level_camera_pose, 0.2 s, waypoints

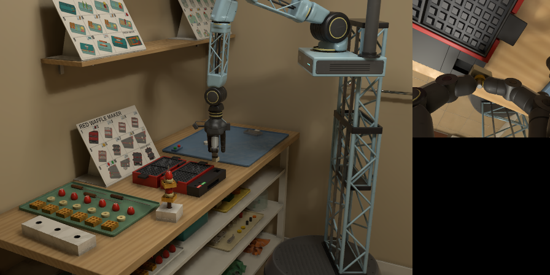R 42 719 2070, 0 100 0, 8 0 100, 8, tips 0 -18 159, 30 97 176, 0 13 161, -30 97 176. Camera 825, 0 29 96, 100 0 0
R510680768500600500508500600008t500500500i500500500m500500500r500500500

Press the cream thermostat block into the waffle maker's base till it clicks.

R512685760500600500510500599000t500512493i500499501m500480488
